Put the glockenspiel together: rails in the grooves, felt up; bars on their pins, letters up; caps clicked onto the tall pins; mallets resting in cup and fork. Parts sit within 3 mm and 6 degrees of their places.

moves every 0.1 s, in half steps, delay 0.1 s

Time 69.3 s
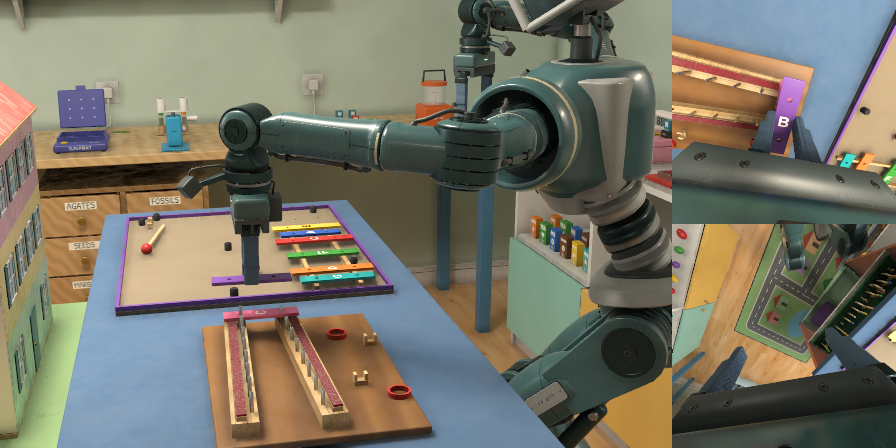C515 R573571740500600500447500415110e640528769 L469603552499600500482500598025e542553530

L515528469e521490495
L504522488e506496498
L501510497
hold
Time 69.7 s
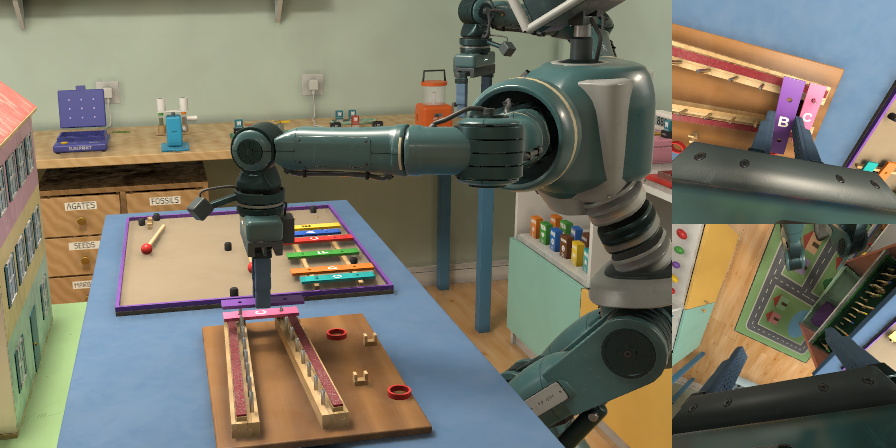C515 R572571740500600500447500415110e640528769 L473608544498600499480500598025e547551528

hold
hold
hold
L500506500
L500512500499500498500
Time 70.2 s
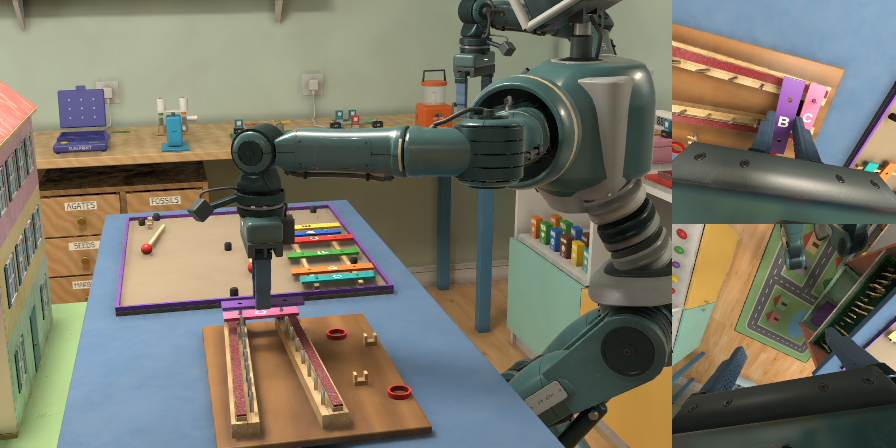C515 R572571740501600500447500415110e640528769 L473608544498600499480501598025e547552528

L500514500
L500510500
L502508499
L502508499
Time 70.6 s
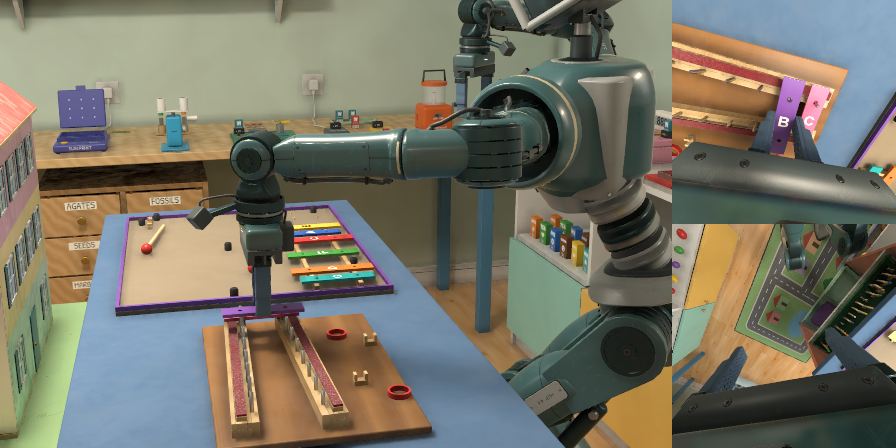C515 R572571740501600500447500415110e640528769 L473611544499600499480501598025e547552528

L500510500
L500510500
L500510500
L500510500
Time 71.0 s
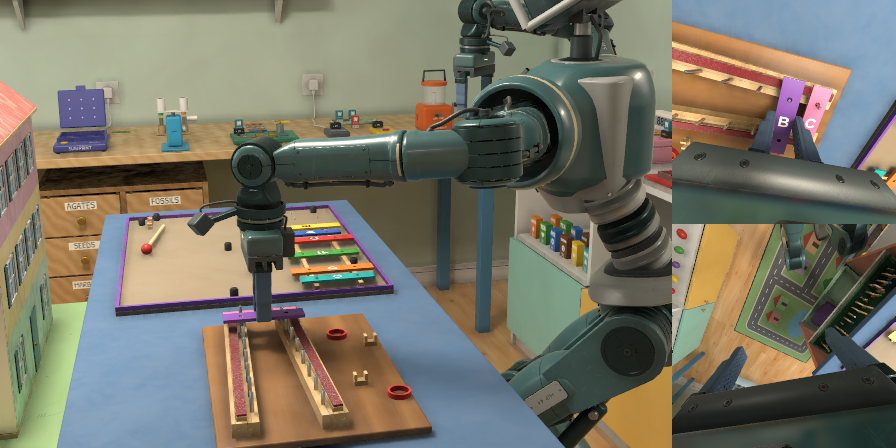C515 R572571740501600500447500415110e640528769 L473613544499600499480501598025e547552528

L500512500
L500512500
L500508500
L500506500
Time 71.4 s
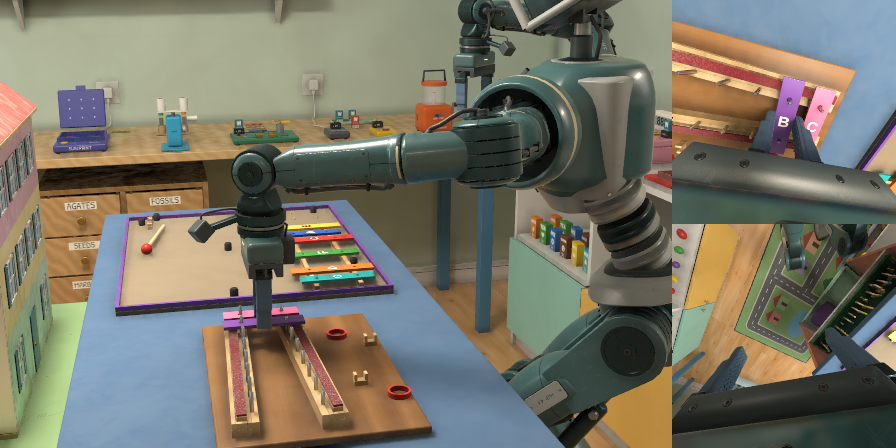C515 R572571740501600500447500415110e640528769 L473615544499600499480501598025e547551528

hold
hold
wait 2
L500502500498500501510
L500502500498500501506
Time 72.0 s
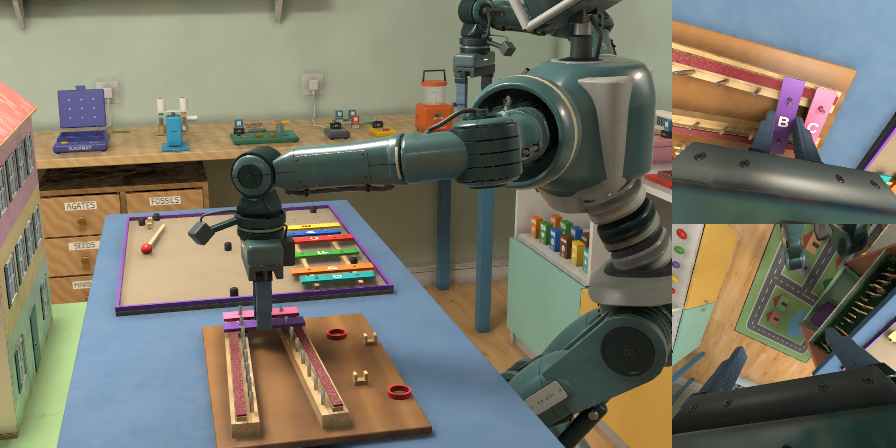C515 R573571740501600500447500415110e640528769 L473616544499600499480501598025e546552528

hold
hold
L500484500
L500458500
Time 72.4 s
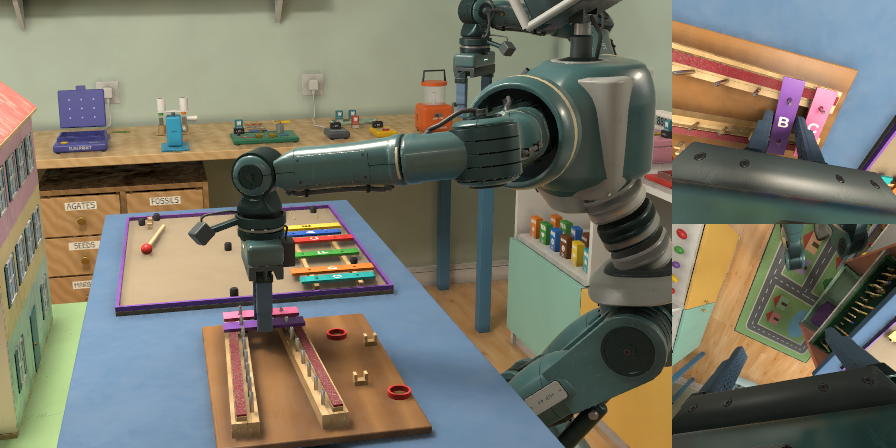C515 R572571740501600500447500415110e640528769 L473615544499600498481502598031e547551528

L503438520
L505432556502500499500
L507446593
L509470618e460514514
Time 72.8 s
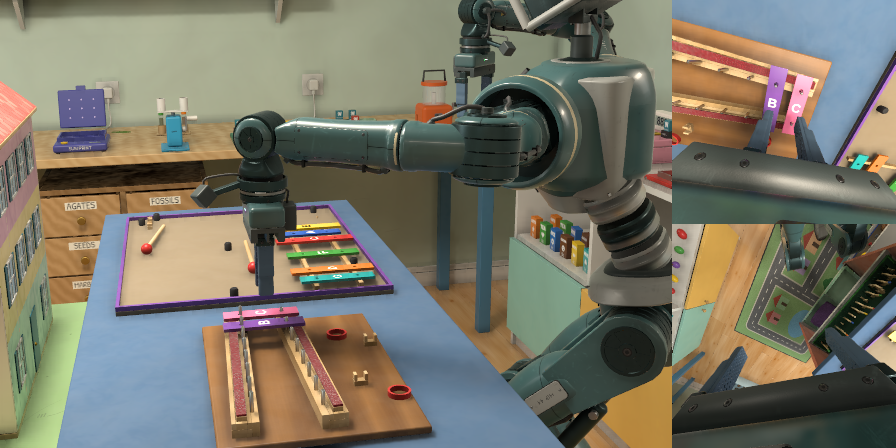C515 R573571740501600500447500415110e640528769 L474603552499600499480501598031e546551528

L512490631e446520521
L512498636
L512500636501500497500
L512502636
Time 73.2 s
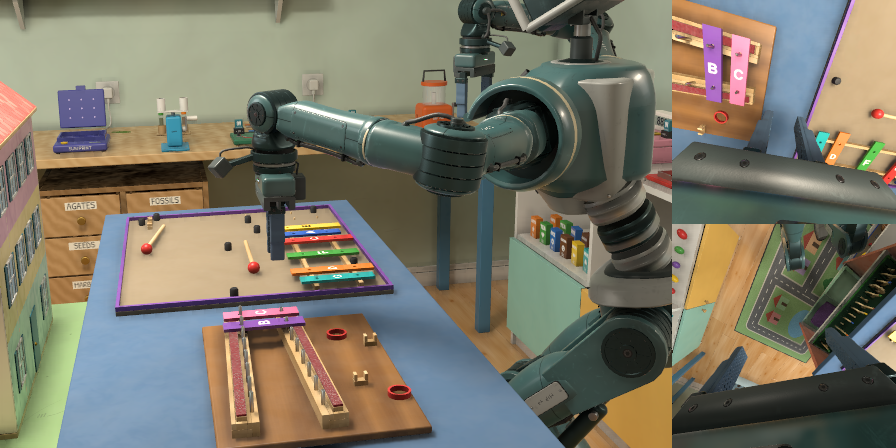C515 R573571740501600500447500415110e640528769 L476601584499600499480501598031e532556534

L511502634
L513500633
L513500635e414524581
L512500636e420524592
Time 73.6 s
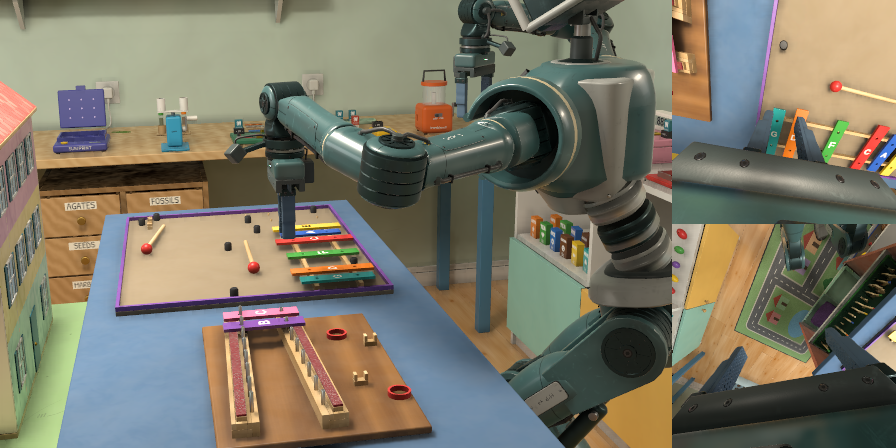C515 R572571740501600500447500415110e640528769 L478601609500600499480501598031e518561544

L511498634e426520598
L511502634
L512500636502500499500
L512500636e454492616
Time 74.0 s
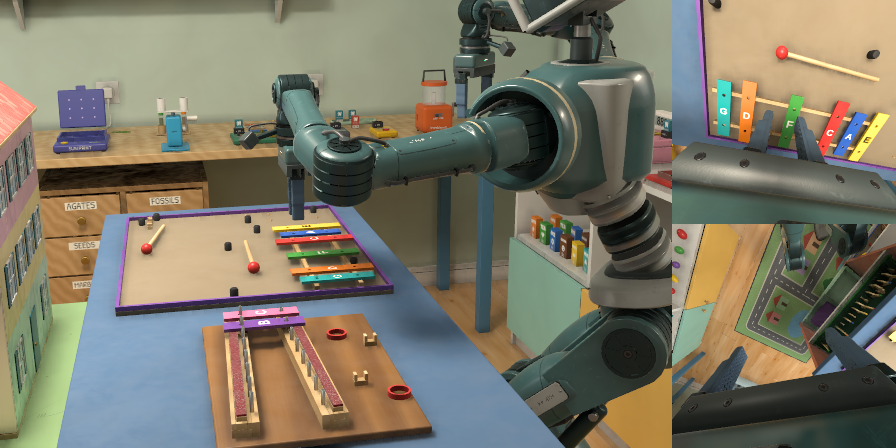C515 R573571740501600500447500415110e640529769 L481601638500600499480501598031e502565566

L511500629e465474612
L511500621e476472606
L510506607e486486598
L506510589
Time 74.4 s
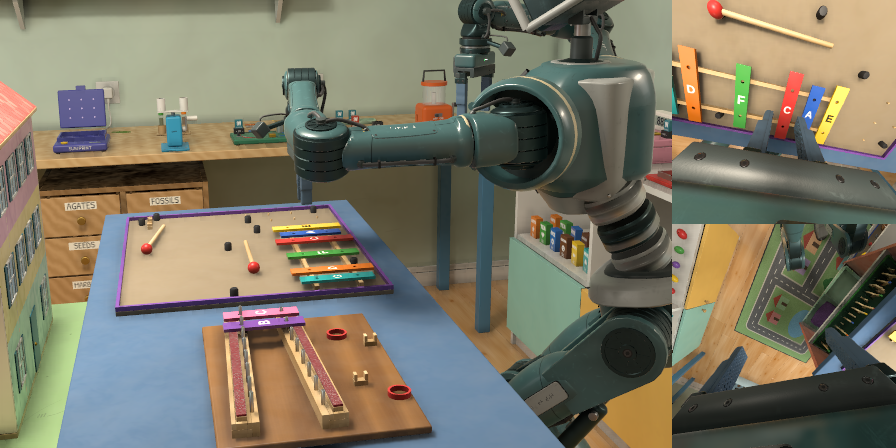C515 R573571740501600500447500415110e640528769 L483601668500600499480501598031e493562596

L505518562
L502524535
L500522517
hold
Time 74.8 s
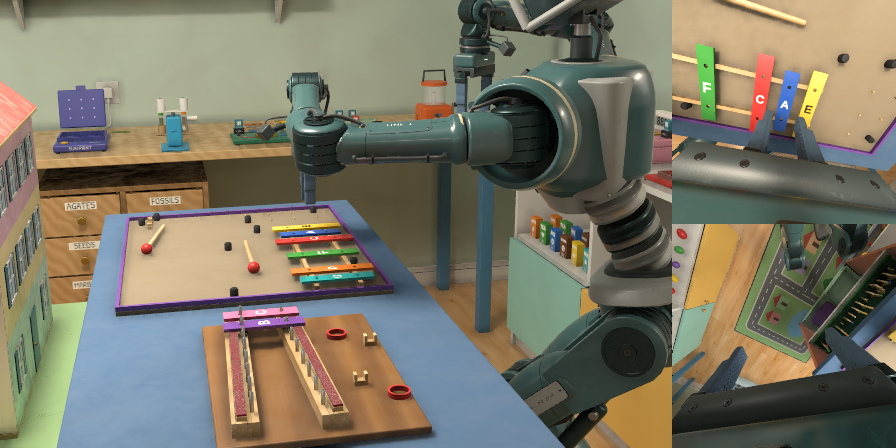C515 R572571740501600500447500415110e640528769 L484605677500600500480500598031e492563604

hold
hold
hold
L500500500500498500500
hold
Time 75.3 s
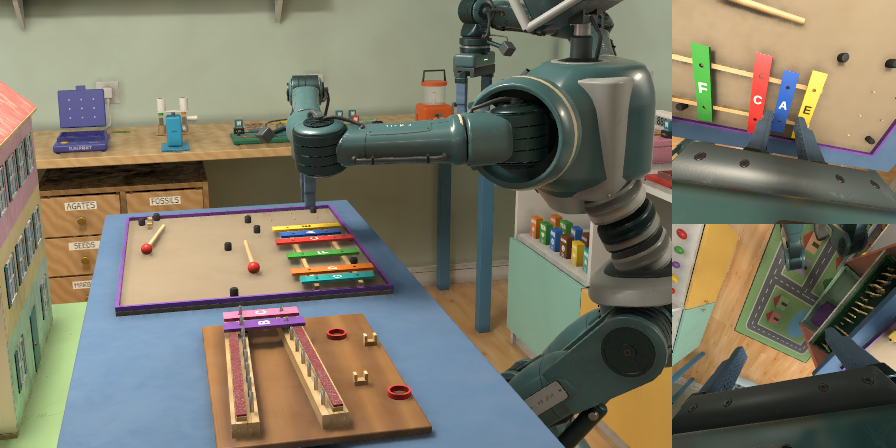C515 R573571740501600500447500415110e640528769 L484606678500600500480500598031e492563604

hold
L502524499500500500503
L502550499
L500562500
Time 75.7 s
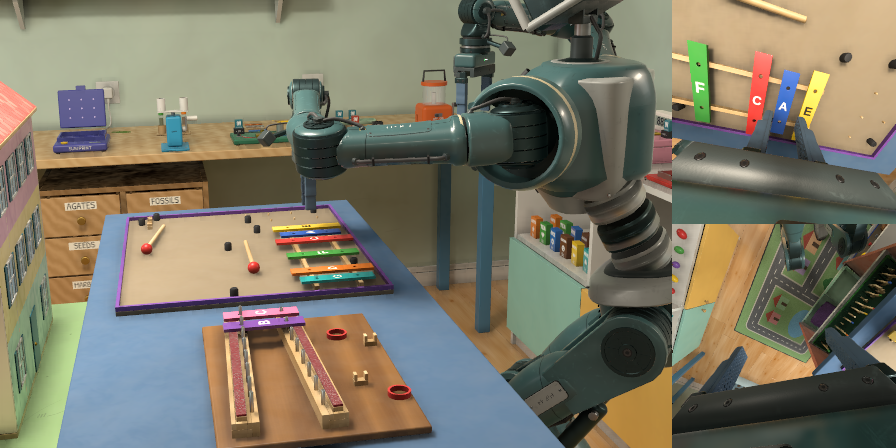C515 R573571740501600500447500415110e640528769 L484611678500600500479500598034e493566604

L500558500
L502548499499500503500
L502534499
L500518500
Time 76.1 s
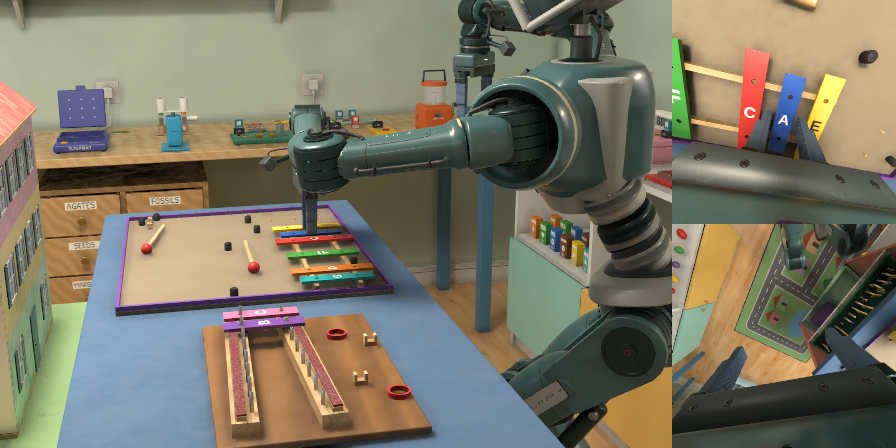C515 R572571740501600500447500415110e640528769 L484621678499600499479501598034e493570603

hold
L500500500
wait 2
L500500500500500500466
hold
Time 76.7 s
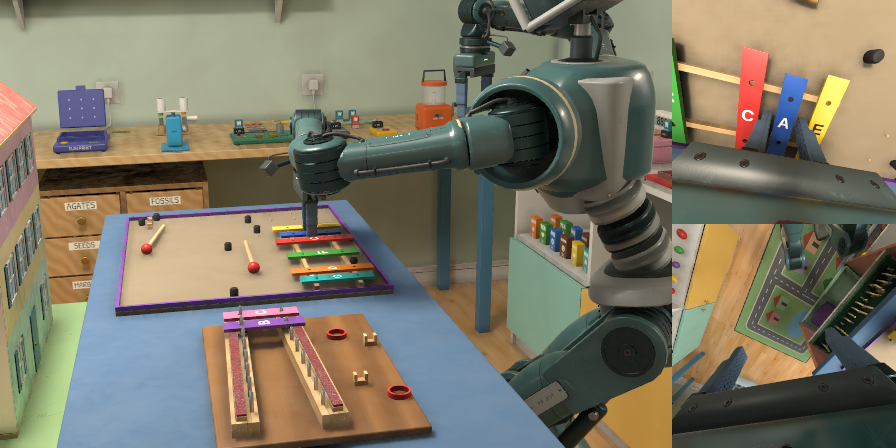C515 R573571740501600500447500415110e640528769 L484622678499600499479500598034e493570603

hold
hold
L500484500
L500458500
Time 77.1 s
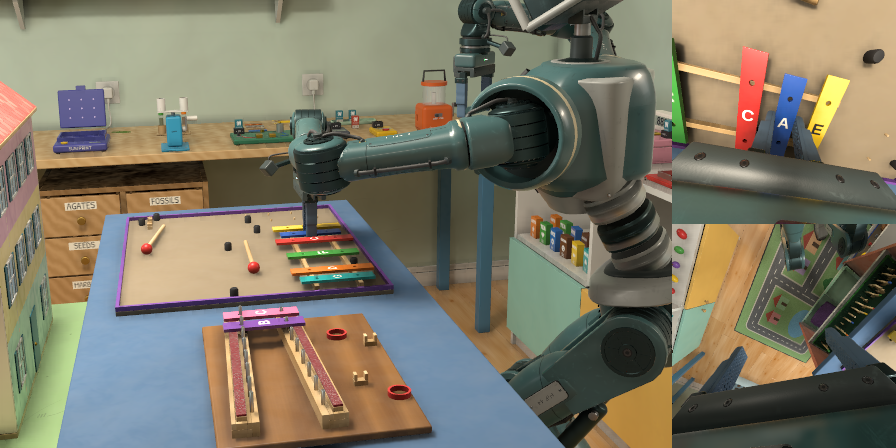C515 R572571740501600500447500415110e640528769 L484622678499600499479501598025e493570603

L500432487
L499412460
L495420425
L493450394
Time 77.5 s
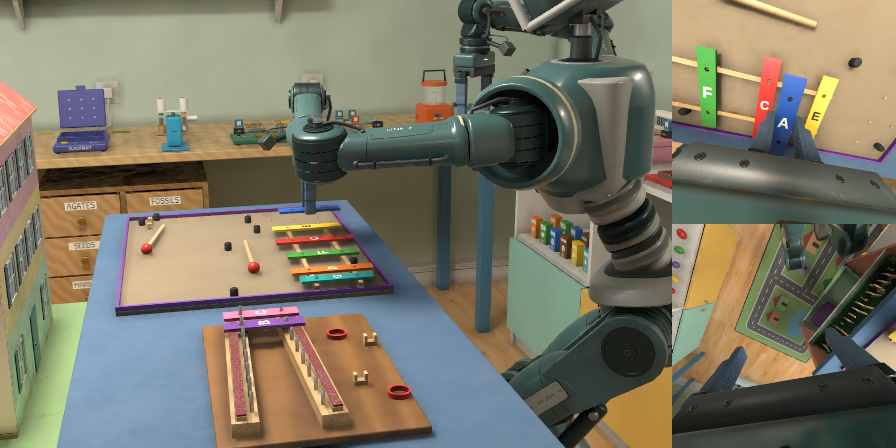C515 R572571740501600500447500415110e640528769 L484606672499600500479500598025e493565600

L492480374499500498500
L491496365
L491500365
L491502365
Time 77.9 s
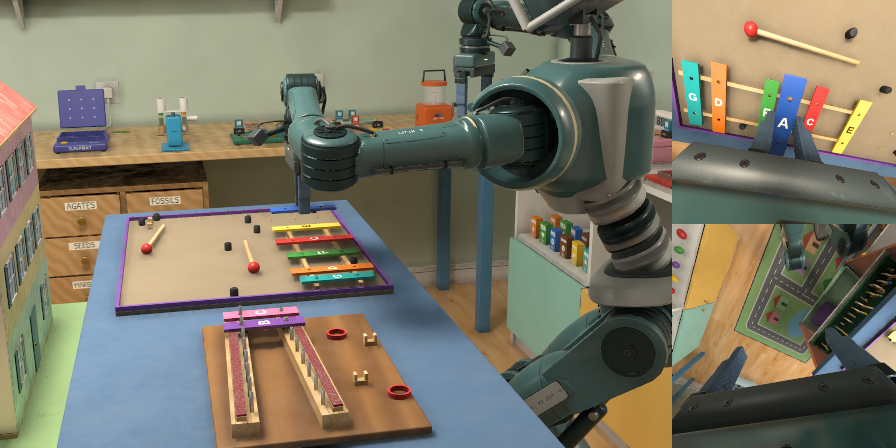C515 R572571740501600500447500415110e640528769 L482602641499600500479500598025e499562570

L491502365
L491502365500502500500
L489500366
L491500365
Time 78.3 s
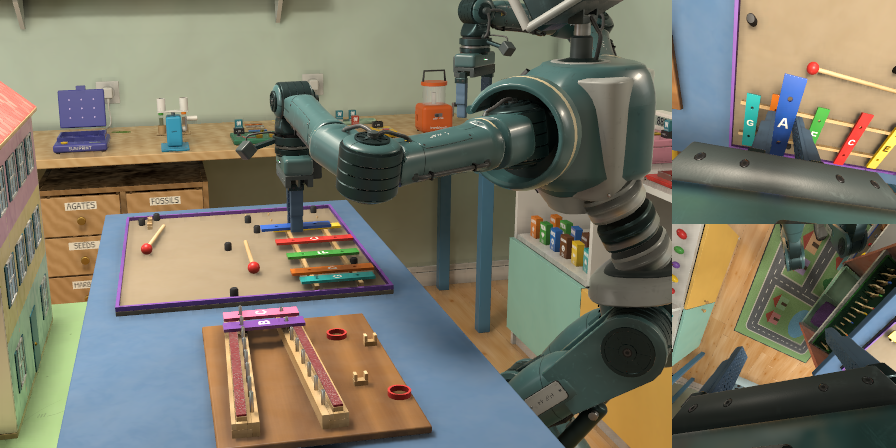C515 R573571740501600500447500415110e640528769 L480602612499600500480500598025e515560547

L489500366
L489500366
L492500367e580488449
L492500367e573492462
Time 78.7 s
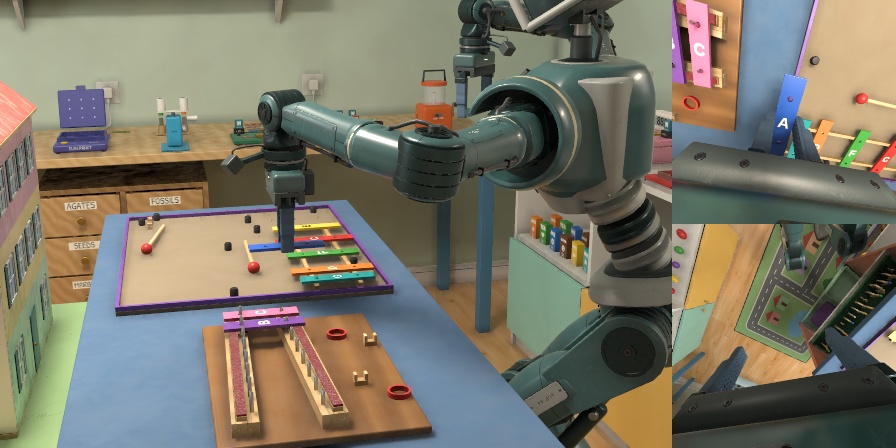C515 R573571740501600500447500415110e640528769 L478602584500600500480500598025e534557533

L489500366e567496468
L491500365
L491502372
L492504380
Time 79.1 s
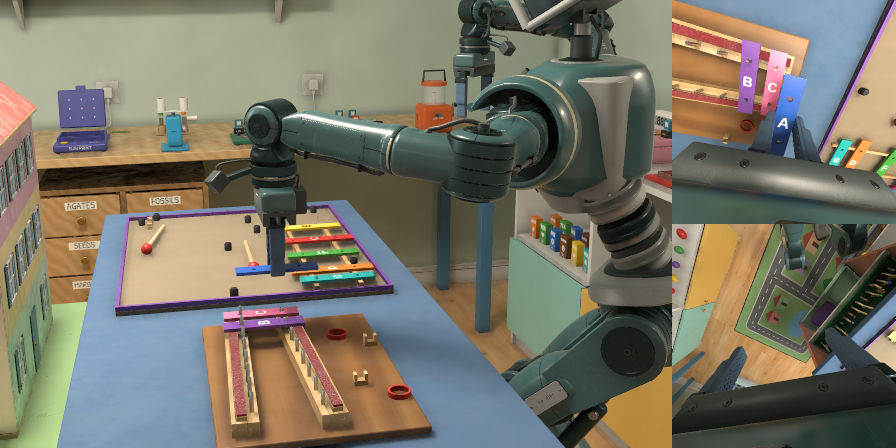C515 R572571740500600500447500415110e640528769 L477602558500600500480500598025e544556529

L493510394
L494518415499500503500
L495524443
L498530469
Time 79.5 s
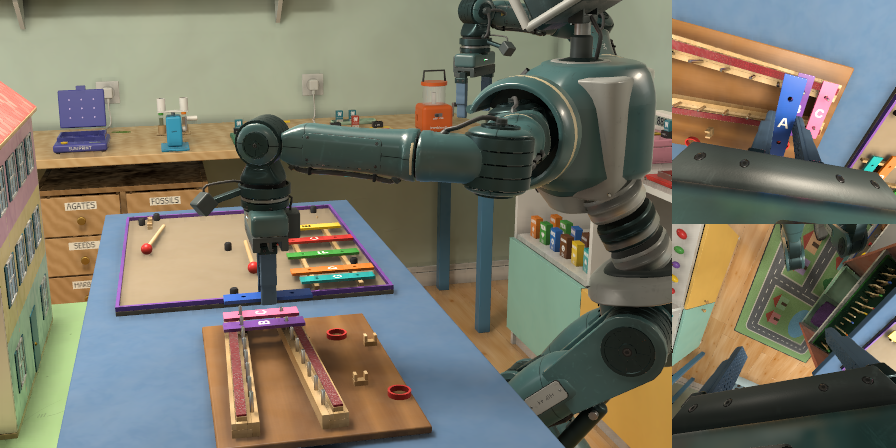C515 R573571740501600500447500415110e640528769 L475606536499600500480500598025e551554527

L498524488
L499512496
L500502500
hold
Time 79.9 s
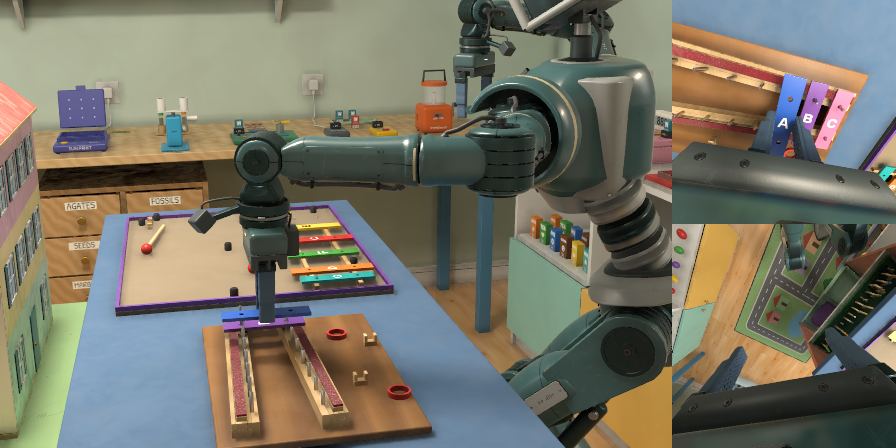C515 R572571740501600500447500415110e640528769 L475609535499600499480500598025e551554527

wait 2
L501504502499500498500
L501510502497500497500
L500512500
L500510500
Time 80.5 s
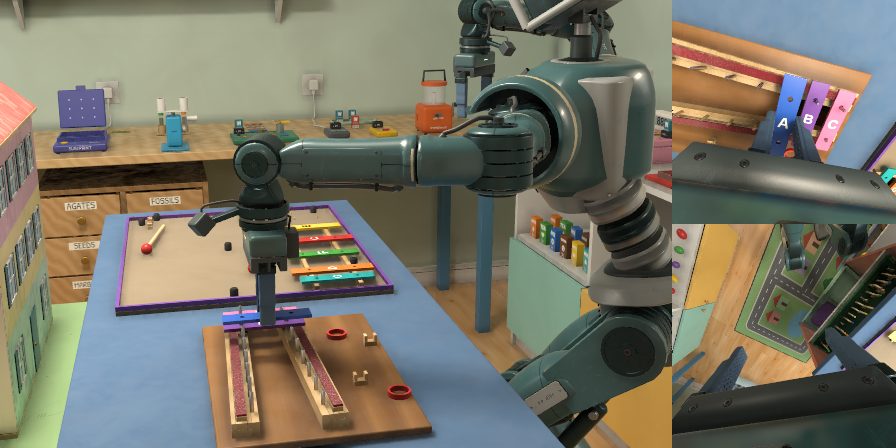C515 R572571740501600500447500415110e640528769 L475610535500600498480502598025e550554527

L500510500
L500510500
L500510500e502508499
L500508500
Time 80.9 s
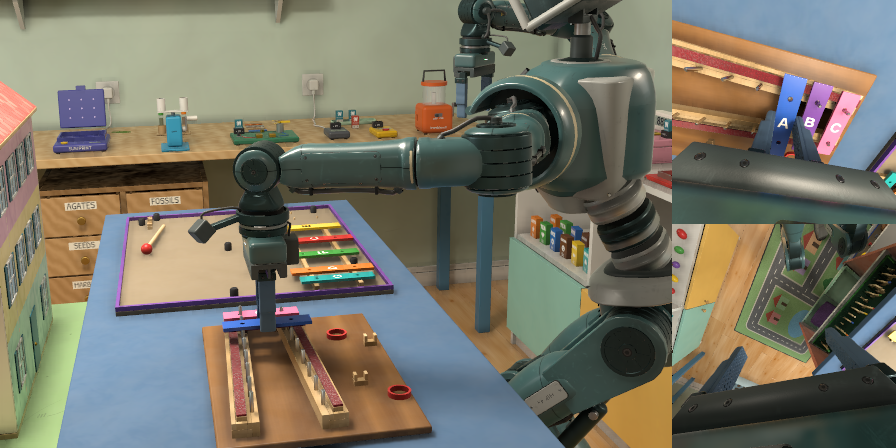C515 R572571740501600500447500415110e640528769 L475613535500600498480502598025e550554527

L500508500
L500510500
L500512500
L500510500
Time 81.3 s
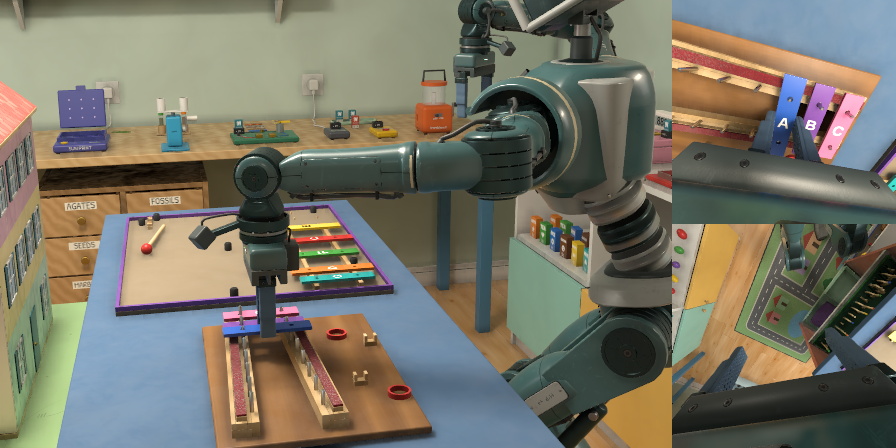C515 R573571740501600500447500415110e640528769 L475615535500600498480502598025e550555527

L500508500
L500508500
hold
hold
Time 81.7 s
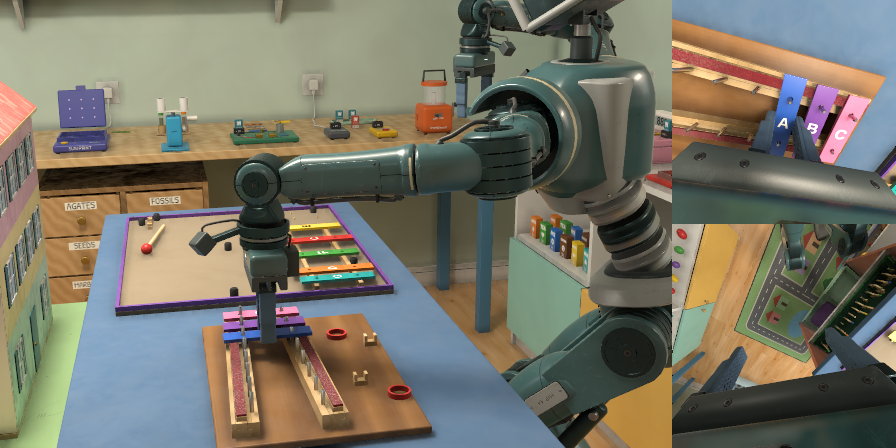C515 R573571740501600500447500415110e640528769 L475617535500600498480502598025e550555527

hold
L500500500500500500510
L500500500500500500506
hold
hold
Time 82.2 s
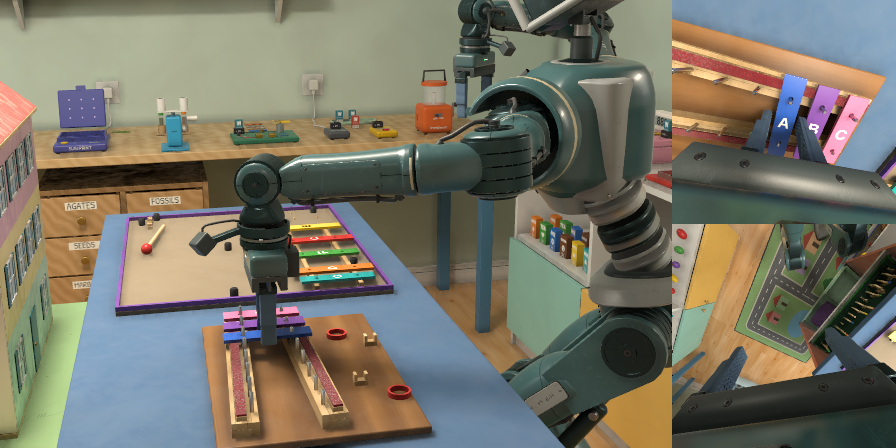C515 R573571740501600500447500415110e640528769 L475617535500600498480502598031e550555527

L500488500
L500464500
L505442513
L513430536
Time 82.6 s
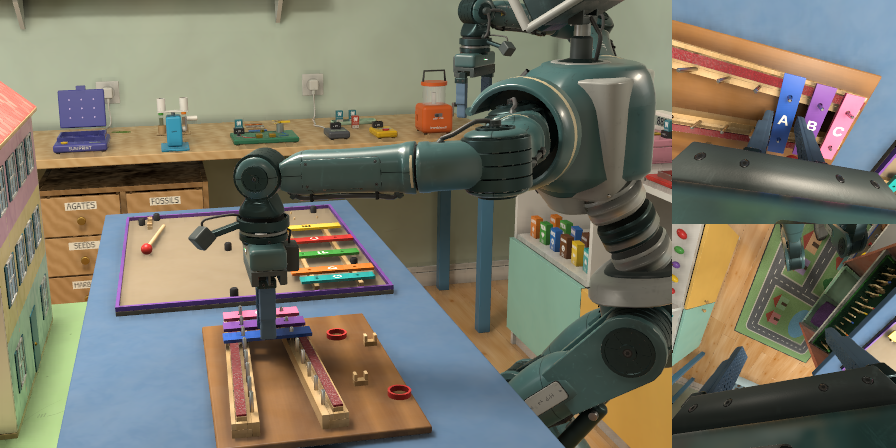C515 R572571740501600500447500415110e640528769 L475613535500600498480502598031e550555527

L522440564e504502499
L531464595502500499500e502504499
L535486613e492502503
L537496618e488506502
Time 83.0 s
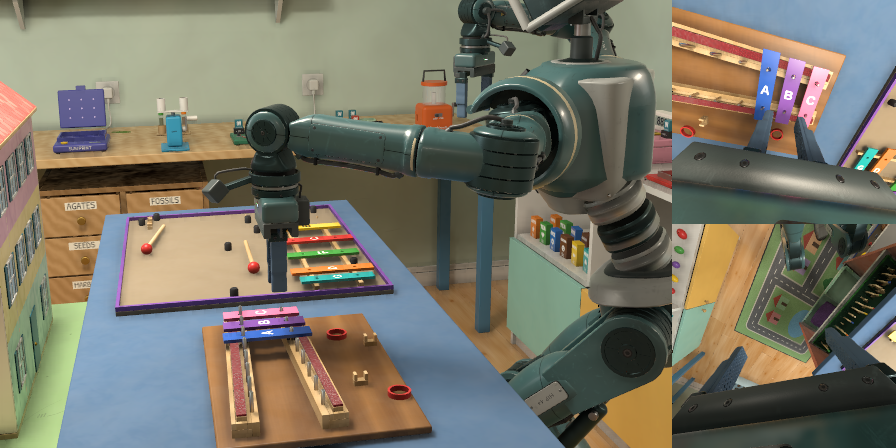C515 R573571740501600500447500415110e640528769 L480601551500600498480502598031e551554527

L537500618
L537502618
L537502618503498497500
L537500618
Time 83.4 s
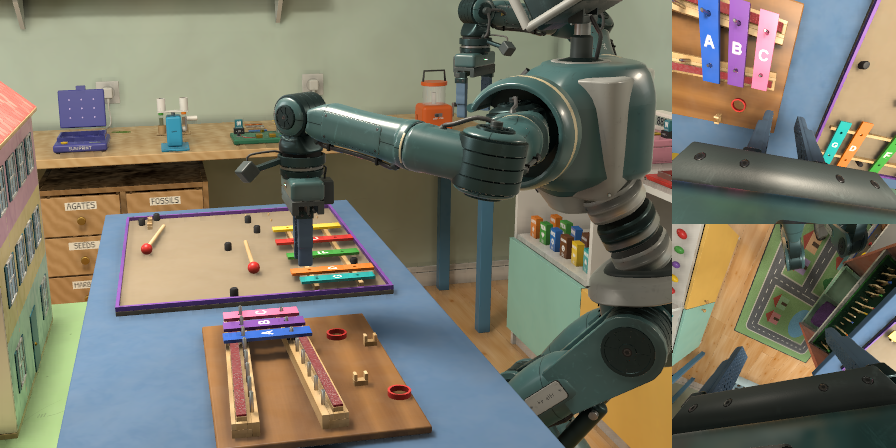C515 R572571740501600500447500415110e640528769 L487601573499600498480502598031e547555528

L535502613
L534504603
L529506587
L523510571
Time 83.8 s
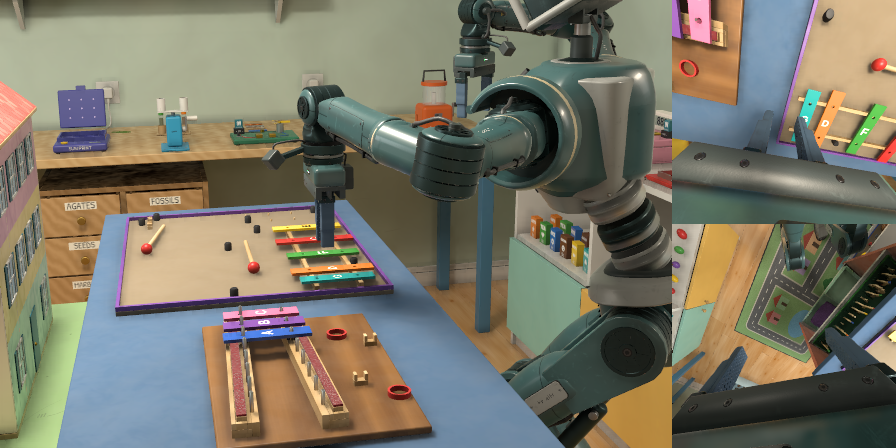C515 R573571740501600500447500415110e640528769 L496601599500600499480501598031e530557535

L515516550
L508524529
L505520513
L501510504
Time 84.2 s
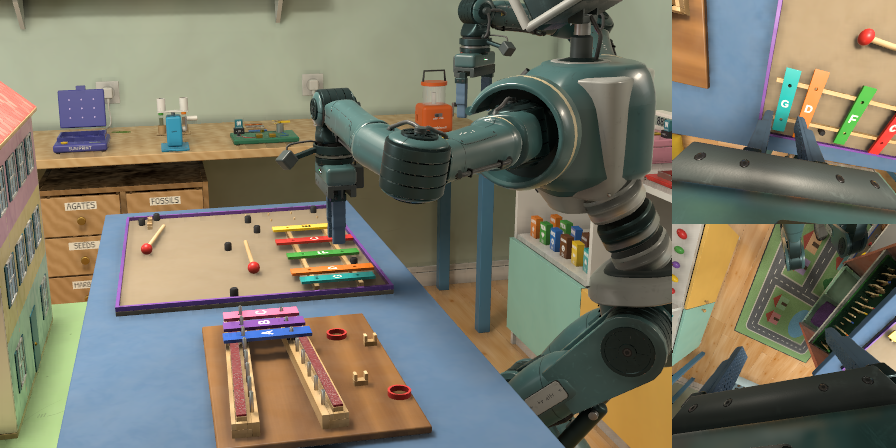C515 R572571740501600500447500415110e640528769 L498605608500600499479501598031e525558539

hold
hold
hold
hold
L500524500501500502507
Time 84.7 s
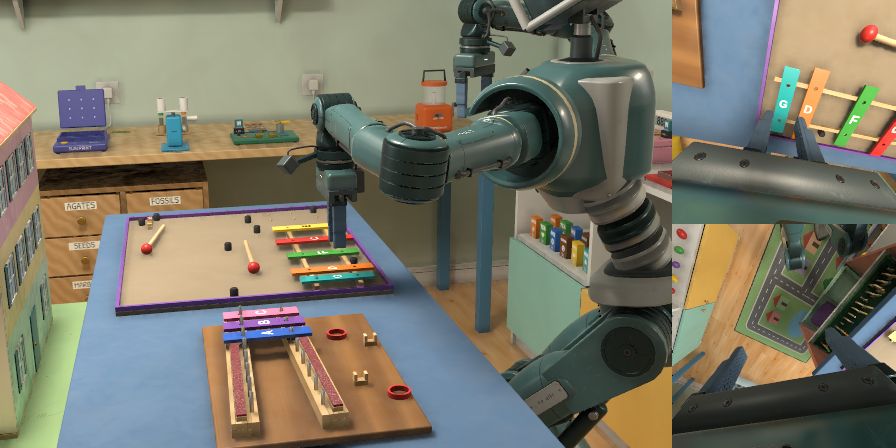C515 R573571740501600500447500415110e640528769 L499606609500600500479500598031e525558539

L499548498
L497560499
L497558499498502501500
L499546498
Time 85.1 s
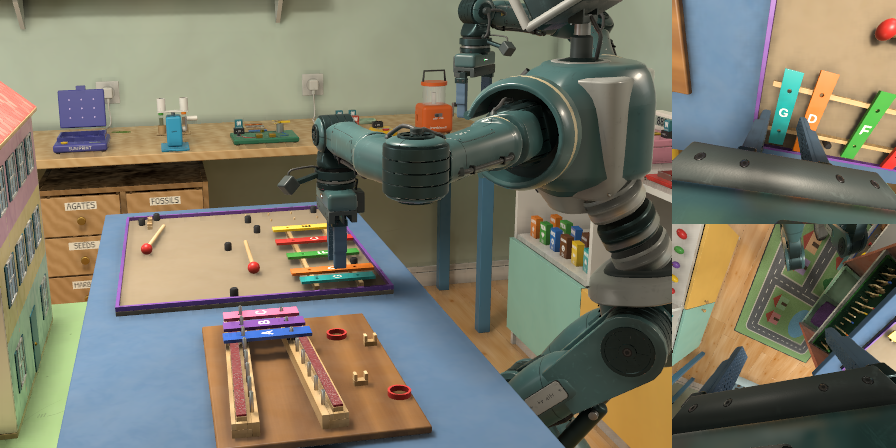C515 R573571740501600500447500415110e640528769 L498616609500600500480500598038e525559538

L499532498
L499516498
L500506500
hold
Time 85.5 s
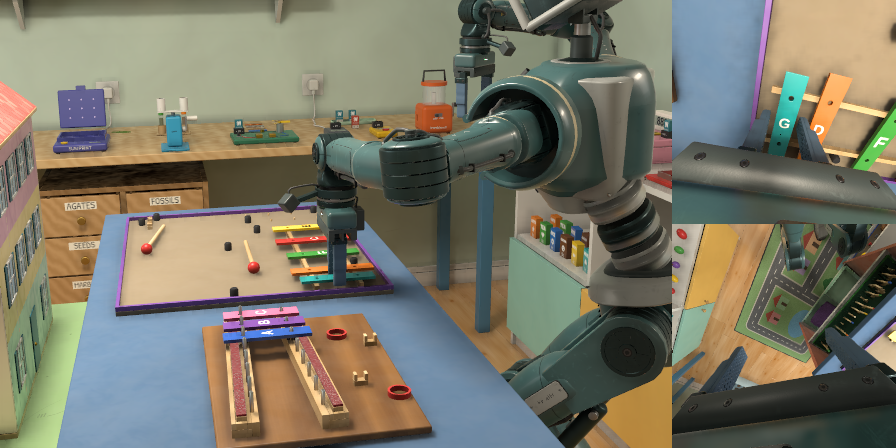C515 R573571740501600500447500415110e640528769 L498622608500600499480500598038e525559539

hold
hold
L500500500500500500462
hold
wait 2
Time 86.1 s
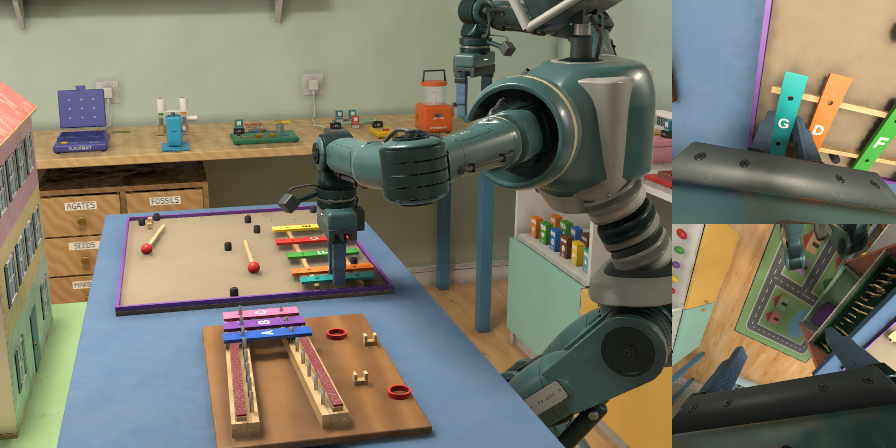C515 R573571740501600500447500415110e640528769 L498622608500600499480500598025e525559539

hold
hold
L500484500
L500458500
L497432486
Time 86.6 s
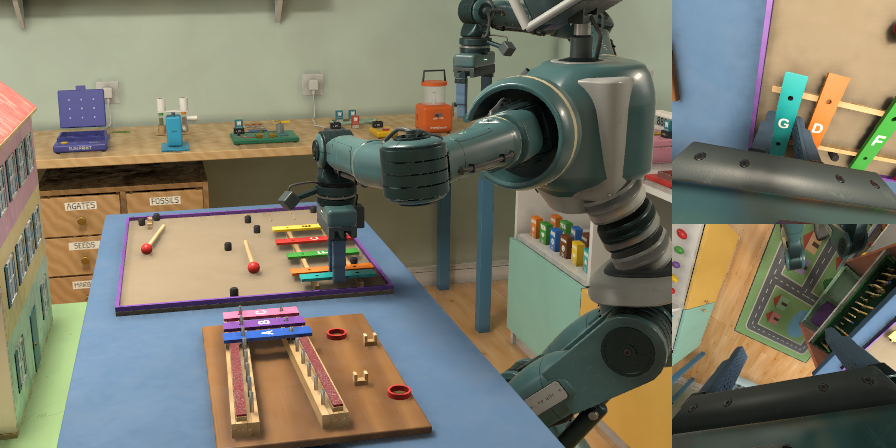C515 R572571740501600500447500415110e640528769 L498618608499600499480500598025e525559538

L491412461
L481422428e553488464
L472452395e575490459
L467480376e587494457
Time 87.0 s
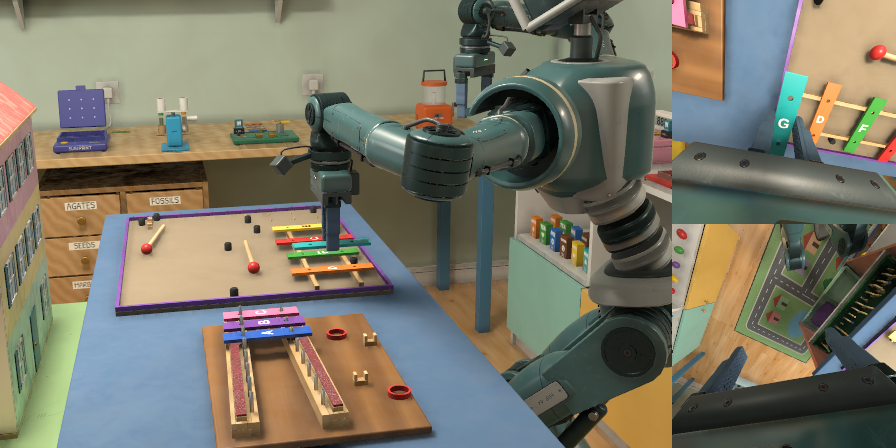C515 R573571740501600500447500415110e640528769 L495603597499600500480500598025e532557534

L466494368500500500500
L466500368
L464502368
L464502368e537494491
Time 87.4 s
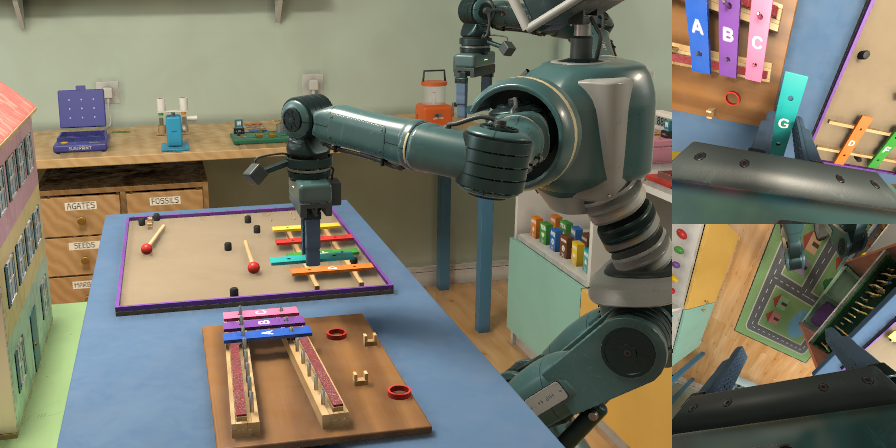C515 R573571740501600500447500415110e640528769 L487602566500600500480500598025e552554527

L464502368e523502494
L466502374499500503500
L469504382
L472510395
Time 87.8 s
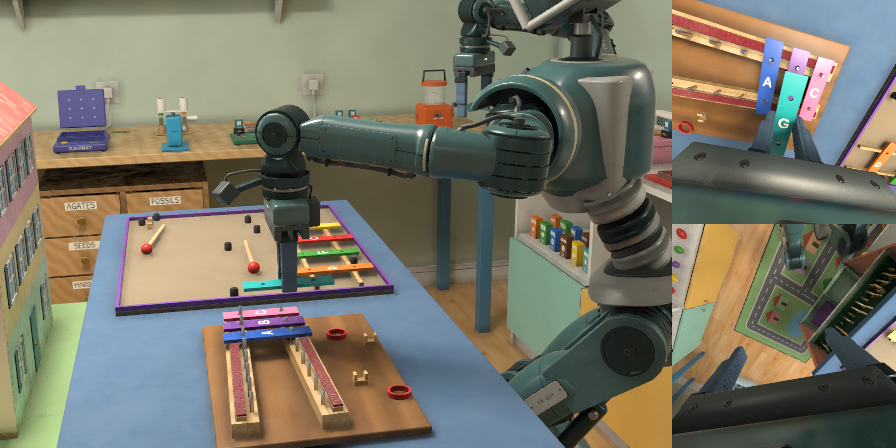C515 R572571740500600500447500415110e640528769 L481602539500600500480499598025e555554526

L477520415
L482528443
L489532470e490510501
L494526489
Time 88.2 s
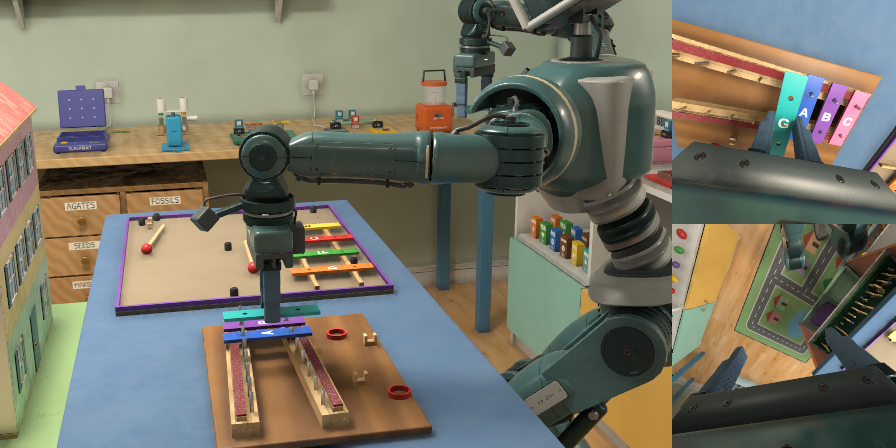C515 R573571740501600500447500415110e640528769 L477606526500600500480500598025e553553526

L497512499
hold
hold
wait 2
L501506502
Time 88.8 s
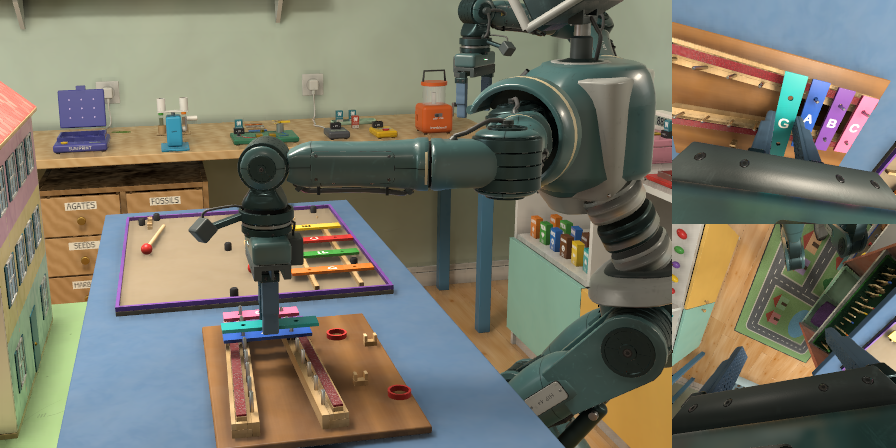C515 R572571740501600500447500415110e640528769 L477609525499600500480500598025e553555526

L501510502497500499500
L500512500
L500510500
L500508500
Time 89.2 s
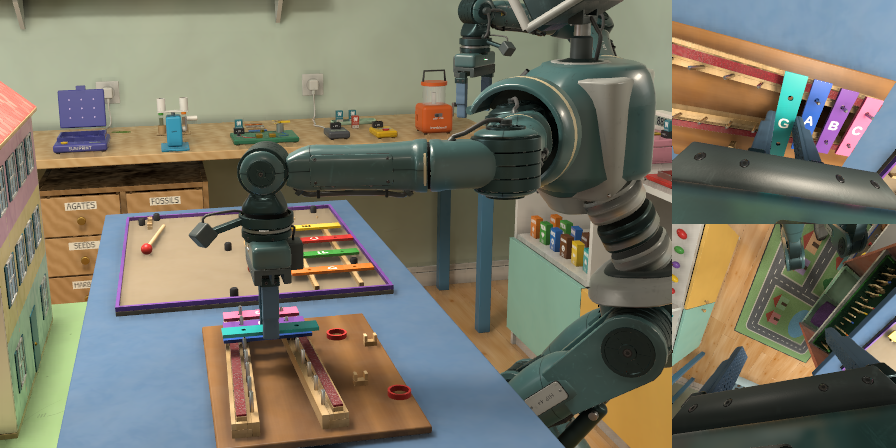C515 R572571740501600500447500415110e640528769 L477611525500600498480501598025e553555526

L500508500
L500510500
L500510500
L500510500
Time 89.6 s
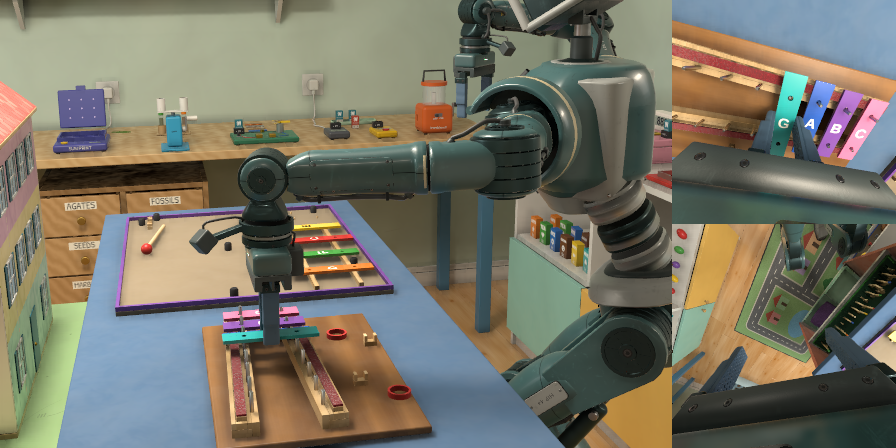C515 R572571740501600500447500415110e640528769 L477613525500600499480501598025e553555526

L500510500
L500510500
L500510500
L500510500
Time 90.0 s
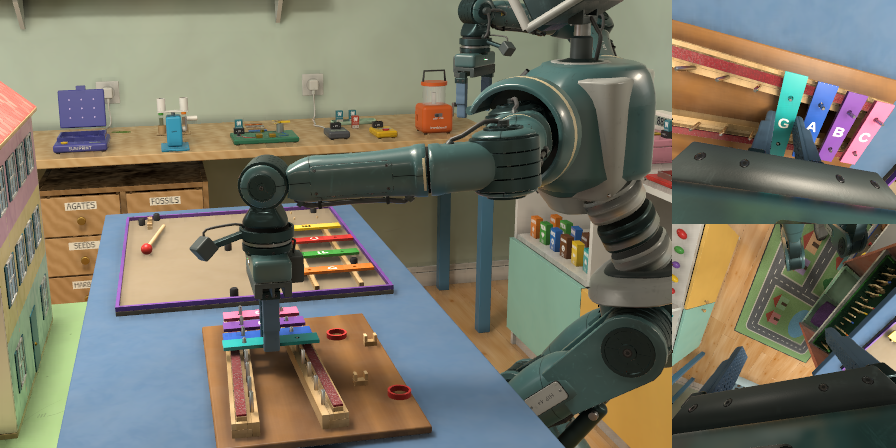C515 R572571740501600500447500415110e640528769 L477615525500600499480501598025e552555526

L500508500
hold
hold
L500500500500500500510
L500500500500500500506
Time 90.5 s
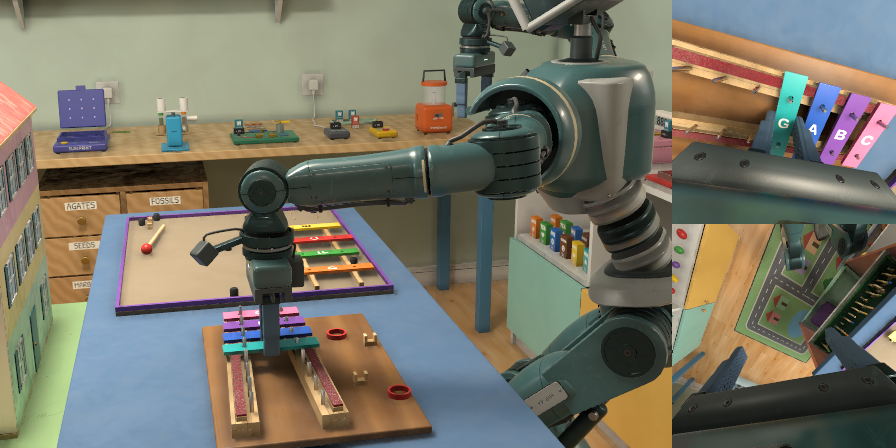C515 R573571740501600500447500415110e640528769 L477617525500600499480501598025e552555526

hold
hold
L500496500
L500472500
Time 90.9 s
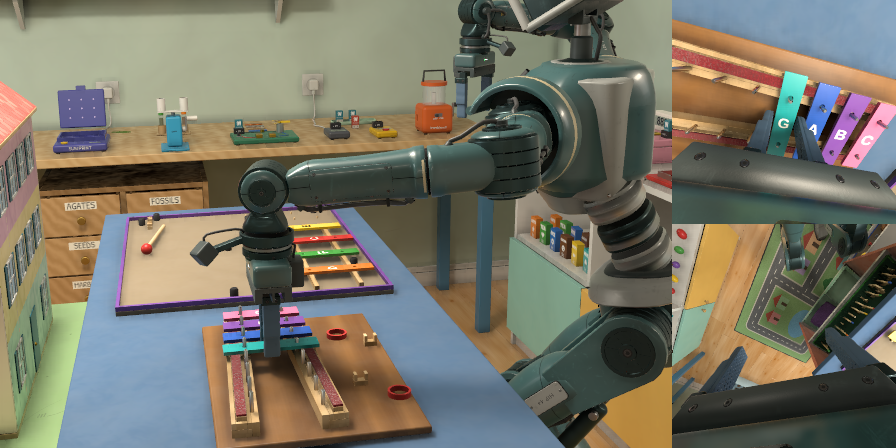C515 R573571740501600500447500415110e640528769 L477617525500600499480501598031e552555526

L502446506
L506430534
L509432569e502500499
L513454604e498504501
